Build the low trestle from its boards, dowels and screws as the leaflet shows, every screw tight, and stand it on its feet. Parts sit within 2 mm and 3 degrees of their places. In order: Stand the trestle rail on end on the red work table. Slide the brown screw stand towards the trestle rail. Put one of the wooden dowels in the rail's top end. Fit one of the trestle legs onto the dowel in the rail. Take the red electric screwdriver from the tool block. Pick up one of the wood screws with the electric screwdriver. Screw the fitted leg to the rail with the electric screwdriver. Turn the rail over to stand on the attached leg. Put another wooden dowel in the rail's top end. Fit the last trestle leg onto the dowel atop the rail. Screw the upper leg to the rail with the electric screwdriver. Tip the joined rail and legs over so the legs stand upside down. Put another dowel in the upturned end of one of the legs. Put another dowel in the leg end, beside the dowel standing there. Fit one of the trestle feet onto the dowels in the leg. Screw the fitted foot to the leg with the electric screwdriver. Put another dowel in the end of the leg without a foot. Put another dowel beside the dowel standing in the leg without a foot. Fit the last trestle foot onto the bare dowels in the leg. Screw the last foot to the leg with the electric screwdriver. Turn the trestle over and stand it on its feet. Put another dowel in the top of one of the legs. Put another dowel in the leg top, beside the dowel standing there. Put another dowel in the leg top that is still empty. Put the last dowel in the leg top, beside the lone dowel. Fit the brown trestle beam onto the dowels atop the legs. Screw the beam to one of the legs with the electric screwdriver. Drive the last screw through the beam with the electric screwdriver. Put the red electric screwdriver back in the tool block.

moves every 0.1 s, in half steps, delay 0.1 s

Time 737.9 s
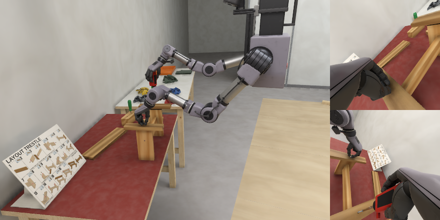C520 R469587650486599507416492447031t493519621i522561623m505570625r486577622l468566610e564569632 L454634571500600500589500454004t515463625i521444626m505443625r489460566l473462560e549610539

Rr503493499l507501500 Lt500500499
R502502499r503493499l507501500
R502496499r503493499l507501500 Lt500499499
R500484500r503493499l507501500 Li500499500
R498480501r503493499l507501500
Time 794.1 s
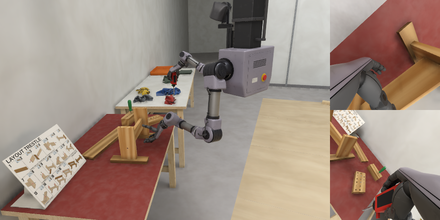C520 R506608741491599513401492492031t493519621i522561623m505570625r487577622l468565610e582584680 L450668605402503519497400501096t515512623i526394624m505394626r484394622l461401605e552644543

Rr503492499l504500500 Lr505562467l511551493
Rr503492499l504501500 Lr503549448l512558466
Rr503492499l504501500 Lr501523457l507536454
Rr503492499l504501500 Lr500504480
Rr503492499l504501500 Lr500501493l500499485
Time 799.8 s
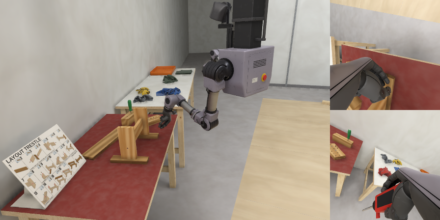C520 R585609775500600500421500561031t493519621i522561623m505570625r487577622l468565610e628605699 L476670637431569479461439431010t516465624i522440625m505439625r489460565l473462559e555643583

Rr503491498l504500500 L502498506
Rr503492499l504501500
Rr503492499l504501500
Rr503492499l504501500 L500500500
Rr503492499l504501500 B502499500
Rr503492499l504501500 B511496499
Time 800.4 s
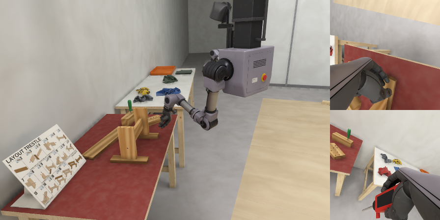C520 R585609775500600500421500561031t493519621i522561623m505570625r487577622l468565610e628605699 L477670638433571479461441429014t515468625i522438626m505439625r489460566l473462560e555643584

Rr503492499l504501500 B524491498
Rr503491499l504501500 B539486496
Rr503491499l504501500 B550482495
R498494507r503491498l504500500 B556479495
Rr503491498l504500500 B558478495
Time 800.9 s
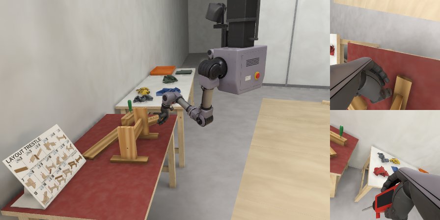C520 R582609793500600500422500562031t493519621i522561623m505570625r487577622l468565610e624605713 L472670657432571480460441430014t515468625i522438626m505439625r489460566l473462560e550643599

R501496502500500500500r503491498l504500500 B555480495
Rr503492499l504501500 B548483495
Rr503492499l504501500 B537487496
Rr503492499l504501500 B524491498
Rr503492499l504501499
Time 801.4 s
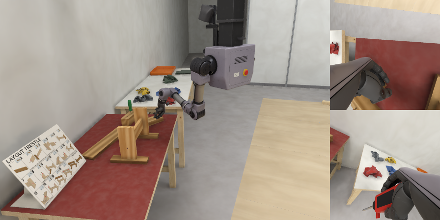C520 R577609819500600500423500564031t493519621i522561623m505570625r487577622l468565610e619605740 L466670685432571481459441430014t515468625i522438626m505439625r489460566l473462560e542643627

Rr503491499l504501499
R501502496r503491498l504501500
Rt518547484r503491498l504501500
Rr503491498l505500500
Rr503492499l505500500
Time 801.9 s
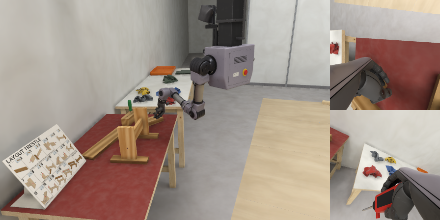C520 R577609820500600500423500564031t493519621i522561623m505570625r487577622l468565609e618605742 L466670685432571481459441430014t515468625i522438626m505439625r489460566l473462560e542643629

Rr503492499l504501500
Rr503492499l504501500
Rr503492499l504501500
Rr503492499l505501500
Rr503491499l505501500
R500504500r503491498l505501500 L500506500
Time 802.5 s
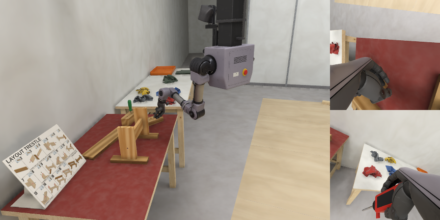C520 R577609820500600500423500564031t493519621i522561623m505570625r487577622l468565610e618605742 L466670685432571481459441430014t515468625i522438626m505439625r489460566l473462560e542643630

R500514500r503491498l505501500e500516500 L500518500e500518500
R500526500r503491498l505501500e499528503 L500528500e500530500
R500528500r503492499l505501500e499530503 L500528500e499534503
R501512502r503492499l505500500 L501514502e501518502
Rr503492499l505500500
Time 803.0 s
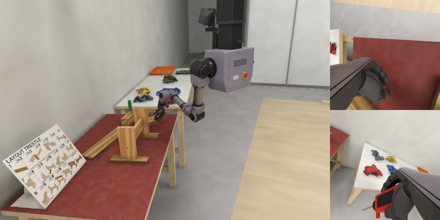C520 R577614820500600500423500564031t493519621i522561623m505570625r487577622l468565610e618610742 L466676685432571481459441431014t515468625i522438626m505439625r489460566l473462560e542648630

Rr503492499l505501500
Rr503491498l505501500
R500500500r503491498l505501500
Rr503492499l505501500
Rr503492499l505501500 L498498507503498497500
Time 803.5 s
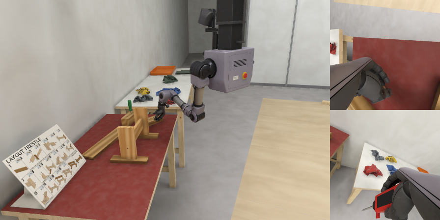C520 R577614820500600500423500564031t493519621i522561623m505570625r487577622l468565610e618610742 L466676685432571481459441430014t515468625i522438626m505439625r489460566l473462560e542648630

Rr503492499l505501500 L498496518507494491500
Rr503491498l505501499 L498492529512488485500
Rr503491498l505501499 L498490537517484481500
Rr503492499l505501500 L500488542520484478500
Rr503492499l505501500 L499488545521484475500
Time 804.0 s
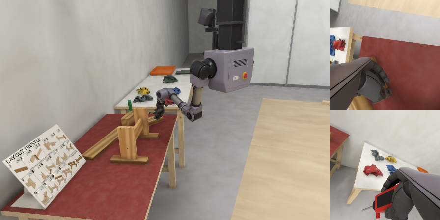C520 R577614820500600500423500564031t493519621i522561623m505570625r487577622l468565609e618610742 L466674692442580482459453422014t515468625i522438626m505439625r489460566l473462560e537647632

Rr503492499l505501500 L498488547519484476500
Rt517547484r503491499l505501500 L497490550519484476500
Rr503491499l505501500 L497494550521482475500
Rr503491498l505501500 L496496553521482475500
Rr503491498l505501500 L494500555519484476500
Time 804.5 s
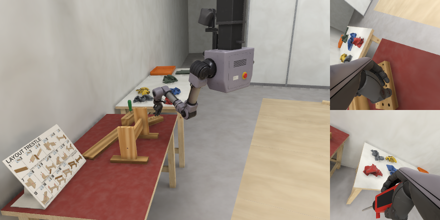C520 R577614820500600500423500564031t493519621i522561623m505570625r487577622l468565610e618610742 L466673705463592490465476409014t515468625i522438626m505439625r489460566l473462560e528645636

Rr503491498l505501500 L494504560519484476500
Rr503492499l505501500 L493508564518482474500
Rr503492499l505500500 L491512565518482474500
Rr503492499l505500500 L490514561515484478500
Rr503491498l505501500 L491516557514486480500
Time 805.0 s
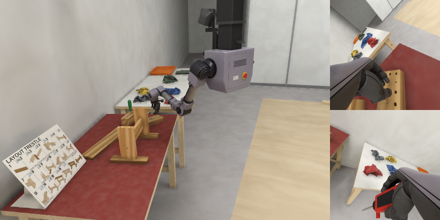C520 R577614820500600500423500564031t493519621i522561623m505570625r487577622l468565610e618610742 L465675721486599501477497403014t515468625i522438626m505439625r489460566l473462560e520640641

Rr503491498l505501500 L494512543510490486500
Rr503491498l505501500 L497508527507494491500
Rr503492499l505501500 L498504513505496496500
Rr503492499l505501500
Rr503492499l505501500
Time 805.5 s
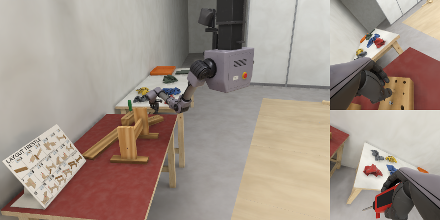C520 R577614820500600500423500564031t493519621i522561623m505570625r487577622l468565610e618610742 L464677729495600506484506401014t515468625i522438626m505439625r489460566l473462560e515636645

Rr503492499l505501500
Rr503491499l505501500
Rr503491499l505500499
Rr503491498l505500499
Rr503491498l505501500
Rr503491498l505502500 L501502502
Rr503492499l505501500 L501510502
Rr503492499l505501500 L503520501
Rr503492499l505501500 L503526501
Rr503491498l505501500 L503528501
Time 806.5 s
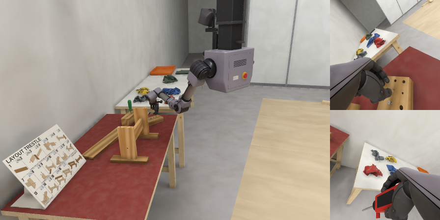C520 R577614820500600500423500564031t493519621i522561623m505570625r487577622l468565609e618610742 L464679729495600507484506402014t515468625i522438626m505439625r489460566l473462560e516637645

Rr503491498l505501500 L500524500
Rr503491498l505501500 L500518500
Rr503492499l505501500 L498510501
Rr503492499l505500500
Rr503492499l505500500
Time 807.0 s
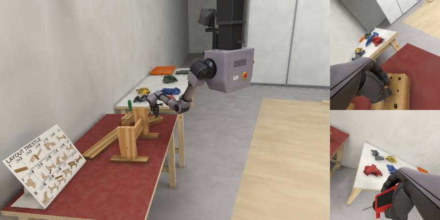C520 R577614820500600500423500564031t493519621i522561623m505570625r487577622l468565610e618610742 L465685729495600506484506402014t515468625i522438626m505439625r489460566l473462560e516637645

Rr503491499l505501500 Lt500498500i500502500m500501500
Rr503491498l505501500 Lt500494500i499505500m500504500
Rr503491498l505501500 Li499506500
Rr503491498l505501500 Lt500494499i499506499m500505500
Rr503492499l505501500 Lt500495499i499507499m500505500
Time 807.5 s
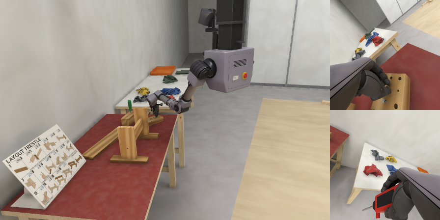C520 R577614820500600500423500564031t493519621i522561623m505570625r487577622l468565610e618610742 L464684729495600507484506402005t515462625i521444626m505442625r489460566l473462560e516637645

Rr503492499l505501500 Lt500497500m500505500
Rr503492499l505501500 Lt499500500i500501500m500501500
Rr503491499l505501500 Lt500495498i500501499m500501499r500500499l500500499
Rr503491498l505500499 Lt501490496i500503498m500503498r500500497l500500497
Rr503491498l505500499
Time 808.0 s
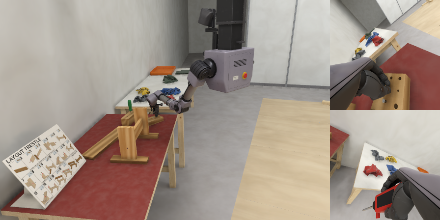C520 R577614820500600500423500564031t493519621i522561623m505570625r487577622l468565610e618610742 L464685729495600507484506402000t515461624i521447625m505445625r489460565l473462559e516637645

Rr503491498l505501500 L501500502m500504498r500500497l500500498
Rr503492499l505502500 Lt501493498r500500497l500500498
Rr503492499l505501500 Ll500500498
Rt518547484r503492499l505501500 L501498502r500500497l500500498
Rr503491498l505501500 L501482502
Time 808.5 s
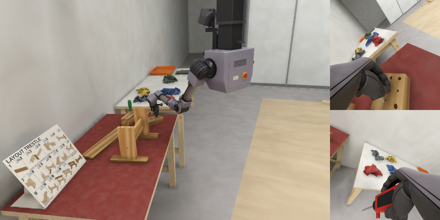C520 R577614820500600500423500564031t493519621i522561623m505570625r487577622l468565609e618610742 L465685729495600507484506402000t515460624i521447625m505445625r489460561l473462555e516637645

Rr503491498l505501500 L500460500500502500500r500499497l500499498
Rr503492499l505501500 L496432495t500495499i500502500m500503499l500499498
Rr503492499l505501500 L492414484500502500500r500499499
Rr503492499l505501500 L481414458500506500500t500495498r500499500l500499499
Rr503491498l505501500 L469430431498512501500t500494498m500504498
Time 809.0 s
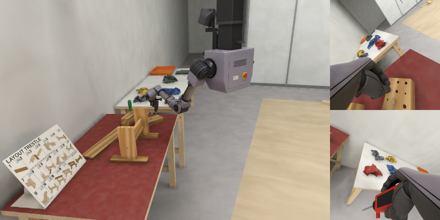C520 R577614820500600500423500564031t493519621i522561623m505570625r487577622l468565610e618610742 L464670727495600507482506402000t515460624i521447625m505445625r488459557l473461552e515637644

Rr503491498l505501500 L463442414497514499500t501493498i500503499
Rr503492499l505500500 L462446412499514498500t501493498r500499499
Rr503492499l505500500 L462446412499514498500t501492498i500504499m500505498l500500499
Rr503492499l505501500 L459446410499516498500
Rr503491498l505501500 L459446410499516498500t500492497r500500499
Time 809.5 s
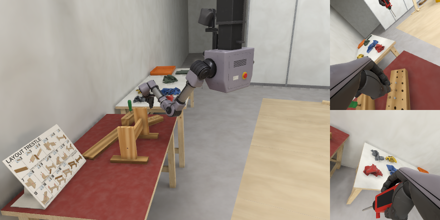C520 R577614820500600500423500564031t493519621i522561623m505570625r487577622l468565610e618610742 L455655705495600507471505405000t515460624i521448625m505445625r488457557l472460552e501637628

Rr503491498l505501500 L459446410499514498500
Rr503492499l505501500 L462446412499514498500
Rr503492499l505501500 L461446410499514498500
Rr503492499l505501500 L461446410499514498500
Rr503491498l505501500 L462444412501514497500
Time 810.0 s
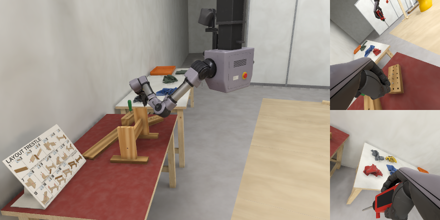C520 R577614820500600500423500564031t493519621i522561623m505570625r487577622l468565610e618610742 L445641682496600507458505409000t515459624i521448625m505445625r488458556l472460551e482625602

Rr503491498l505501499 L462444412501514497500
Rr503492499l505501499 L460446412499514498500
Rr503492499l505501500 L465450419500512500500
Rr503492499l505501500 L469458432500510500500
Rr503491498l505501500 L478470451499508498500t500495498i500502499m500504498
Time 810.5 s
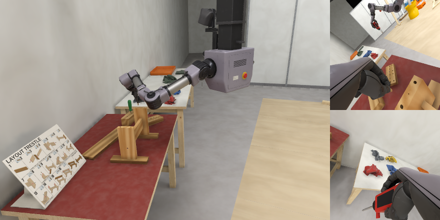C520 R577614820500600500423500564031t493519621i522561623m505570625r487577622l468565609e618610742 L435627660497600508448505415000t515459624i521448625m505445625r488458556l472460551e471601578

Rr503491498l505501500 L487480469499506498500r500500501l500500501
Rr503492498l505501500 L493488486r500500502
Rr503492499l505501500 L498496494
Rr503492499l505501500
Rr503492499l505501500
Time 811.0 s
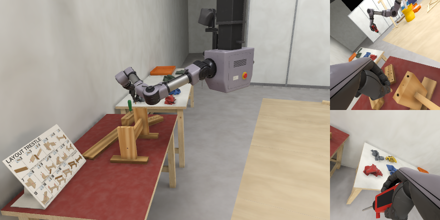C520 R577614820500600500423500564031t493519621i522561623m505570625r487577622l468565610e618610742 L433623654498600508445505417000t515460624i521448625m505445625r488458558l472460552e469592572

Rr503492499l505501500
Rr503492499l505500500
Rr503492498l505500500
Rr503491498l505501500
Rr503492499l505501500
Rr503492499l505501500 L499506496502500499500
Rr503492499l505501500 L497512491
Rr503491498l505501500 L496518489
Rr503491498l505501500 L497518492
Rr503492499l505501500 L499518496
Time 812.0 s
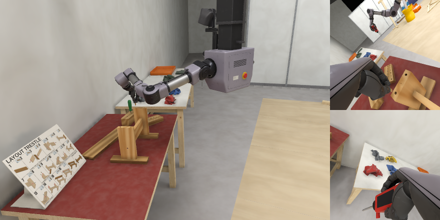C520 R577615820500600500423500564031t493519621i522561623m505570625r487577622l468565610e618610742 L432625653498600508445506417000t515460624i521448625m505445625r488457558l472460552e470590571

Rr503492499l505501500 L500514500
Rr503492499l505501500 L500512500
Rr503492498l505500499 L500510500
Rr503492498l505500499 L500510500
Rr503492499l505501500 L501508502
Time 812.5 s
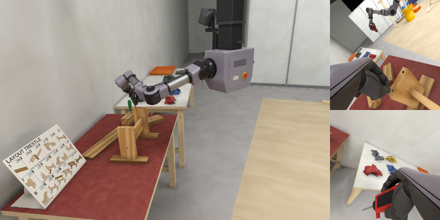C520 R577614820500600500423500564031t493519621i522561623m505570625r487577622l468565610e618610742 L432629652498600508445506417000t515460624i521448625m505445625r488457558l472460552e470591570

Rr503492499l505502500 L501508502
Rr503492499l505502500 L498508501
Rr503492499l505501500 L498508501
Rr503492499l505501500 L500506500
Rr503492499l505500500
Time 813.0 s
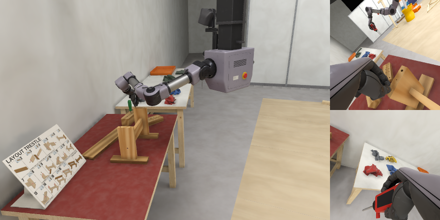C520 R577614820500600500423500564031t493519621i522561623m505570625r487577622l468565609e618610742 L432631652498600508445506417000t515460624i521448625m505445625r488457558l472460552e471592570

Rr503491498l505501500
Rr503491498l505501500 L499498503
Rr503491498l505501500 L499494503
Rr503492499l505501500 L500492500
Rr503492499l505501500 L500494500
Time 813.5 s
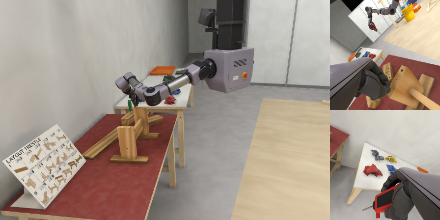C520 R577614820500600500423500564031t493519621i522561623m505570625r487577622l468565610e618610742 L432631652498600508445506417000t515460624i521448625m505445625r488457558l472460552e471593571

Rr503492499l505501500 L500498500
Rr503491498l506501500
Rr503491498l506501500
Rr503492498l506501500
Rr503492499l506501500
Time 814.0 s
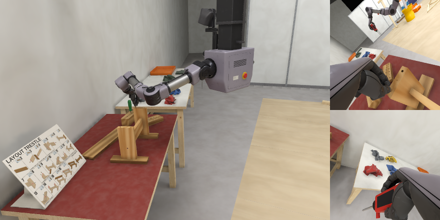C520 R577614820500600500423500564031t493519621i522561623m505570625r487577622l468565610e618610742 L432630652498600508445506417000t515460624i521448625m505445625r488457558l472460552e471592570

Rr503492499l506501500
Rr503492499l506501500
Rr503492499l506501499
Rr503492499l506501499
Rr503491498l506501500
Rr503491498l505501500
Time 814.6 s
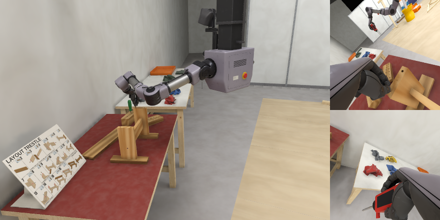C520 R577614820500600500423500564031t493519621i522561623m505570625r487577622l468565609e618610742 L432630652498600508445506417000t515460624i521448625m505445625r488457558l472460552e471592570

Rr503491498l506501500 L500496500
Rr503492499l506501500 L500492500
Rr503492499l506501500
Rr503492499l506501500
Rr503491498l506501500
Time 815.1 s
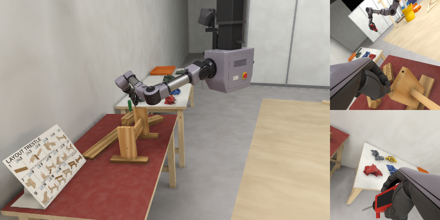C520 R577614820500600500423500564031t493519621i522561623m505570625r487577622l468565610e618610742 L432629652498600508445506417000t515460624i521448625m505445625r488457558l472460552e470591570

Rr503491498l506501500
Rr503491498l506501500
Rr503492499l506501500
Rr503492499l506501500
Rr503492499l506501500
Rr503491498l506501500
Rr503491498l506501500 L501502502t501494499i500501500m500505498r500501501l500500501
Rr503491498l506501500 L501504502
Rt517548483r503492499l506501500 L500508500
Rr503492499l506501499 L500510500
Rr503492499l506501499 L500508500
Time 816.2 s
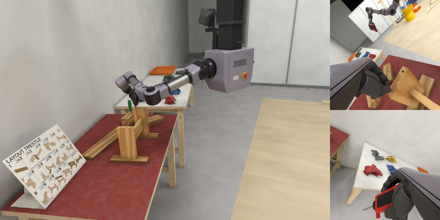C520 R577614820500600500423500564031t493519621i522561623m505570625r487577622l468565610e618610742 L432630652498600508445506417000t516460625i521447626m505446625r488458559l472460553e470592570

Rr503491498l506501500 L499506503
Rr503491498l505502500 L498506501
Rt518547484r503491498l506501500 L501506502
Rr503492499l506501500
Rr503492499l506501500 Lt500493498i500503499r500500499
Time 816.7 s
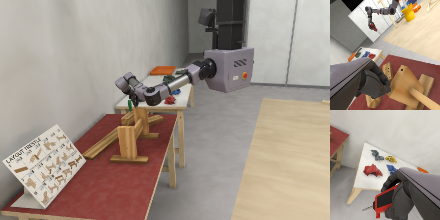C520 R577614820500600500423500564031t492519621i522561623m505570625r487577622l468565609e618610742 L432632652498600508445506417000t516460625i521447626m505446625r488458559l472460553e471593570

Rr503492499l506501500 Lt500492497r500499499l500500499
Rr503491498l506501500 Li500503498m500505497r500499498
Rr503491498l506501500 Ll500500498
Rr503492499l506501500 Li500503499
Rr503492499l506501500 Lr500500499
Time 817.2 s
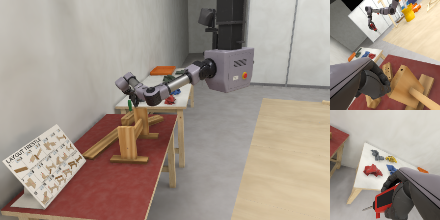C520 R577615820500600500423500564031t493519621i522561623m505570625r487577622l468565610e618610742 L432632652498600508445506417000t516460624i521448625m505446625r488457557l472460551e471593570

Rr503492499l506501500 L500498500
Rr503491498l506501500 L500496500
Rr503491498l506501500 L501494502t499494498i500502499m500504498l500499500
Rr503492498l506501500 L501494502t499495498r500500501l500500501
Rr503492499l506501500
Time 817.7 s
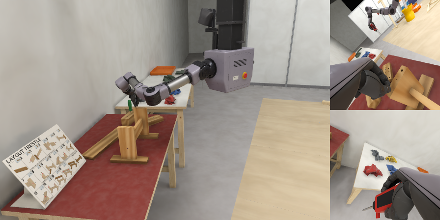C520 R577614820500600500423500564031t493519621i522561623m505570625r487577622l468565610e618610742 L432631652498600508445506417000t516460624i521448625m505446625r488458556l472460551e471592570

Rr503492499l506501500 L498498501m500503498r500500502
Rr503492499l506501499 Li500501500m500503499l500500501
Rr503492499l506501499
Rr503492499l506501500
Rr503491498l506501500
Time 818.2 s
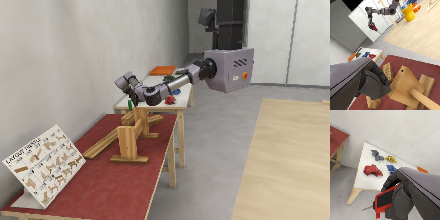C520 R577614820500600500423500564031t493519621i522561623m505570625r487577622l468565609e618610742 L432631652498600508445506417000t515460624i521447625m505445625r488457558l472460552e471592570

Rr503491498l506501500
Rr503491498l506501500
Rr503492499l506501500
Rr503492499l506501500 L500502500
Rr503492499l506501500 L500506500
Rr503491498l506501500 L500508500
Rr503491498l506501500 L501508502
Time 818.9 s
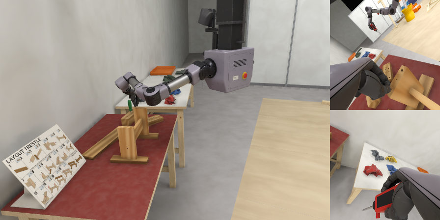C520 R577614820500600500423500564031t493519621i522561623m505570625r487577622l468565610e618610742 L432632652498600508445506417000t515460624i521447625m505445625r488457558l472460553e471592570

Rr503491498l506501500
Rr503492499l506501500 Li500503499m500505498r500501500
Rr503492499l506501500 Lt500493498
Rr503492499l506501500 Lt500492498r500500499l500500499
Rr503491498l506501500 Lr500499498
Rr503491498l506501500
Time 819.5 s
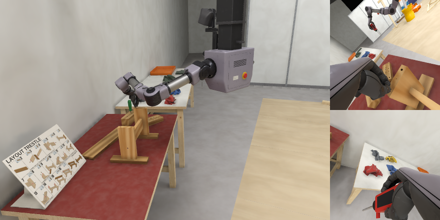C520 R577615820500600500423500564031t493519621i522561623m505570625r487577622l468565610e618610742 L432632652498600508445506417000t515460624i521448625m505446625r488458558l472460552e471593570

Rr503491498l506501499 Lm500505497
Rr503492499l506501499
Rr503492499l506501500 Lt500494498m500504498l500500499
Rr503492499l506502500 Lt500497499i500501499m500502499
Rr503491498l506501500 Lt500501500i500499500m500500501l500500501
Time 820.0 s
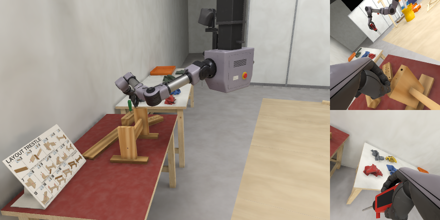C520 R577615820500600500423500564031t493519621i522561623m505570625r487577622l468565609e618610742 L432632652498600508445506417000t515460624i521448625m505446625r488457556l472460551e471593570

Rr503491498l506501500 Lm500499500l500500501
Rr503491498l506501500 Li500499500m500499500
Rr503492499l506501500 Lt500501500i500499500m500499500
Rr503492499l506501500 Lt500502500i500497500m500497500
Rr503492499l506501500 Lt500506500i501492500m500493500r500501502l500501501
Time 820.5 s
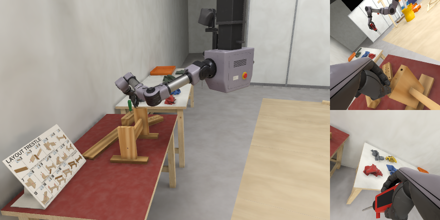C520 R577614820500600500423500564031t493519621i522561623m505570625r487577622l468565610e618610742 L432632652498600508445506417002t515462625i521447625m505444625r488457556l472460552e471593570

Rr503491498l506501500 Lt500508499i501491500m500493500r500501505l500501504
Rr503491498l506501500 L500500500t500505499m500496500r500502506l500501505
Rr503491498l506501500 Lt500502500r500502506l500501505
Rr503492499l506501500 Lr500501505l500501504
Rr503492499l506501500 Lt500499500
